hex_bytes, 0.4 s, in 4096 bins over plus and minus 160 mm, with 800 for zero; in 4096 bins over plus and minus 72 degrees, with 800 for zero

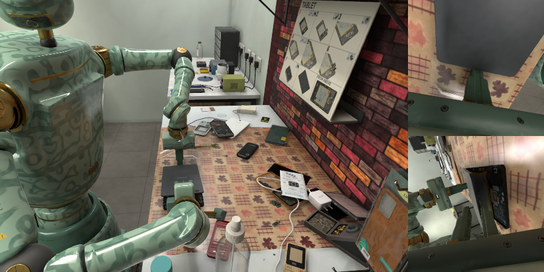R -53 494 560, -12 39 91, 7 92 -38, 18. L -83 541 775, 1 100 0, -99 1 -13, 0. Base. Camera 553, 1 48 88, 100 -1 0

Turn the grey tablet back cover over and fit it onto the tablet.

8018EB82F6947F6806D64800800800800800800FFF800800800
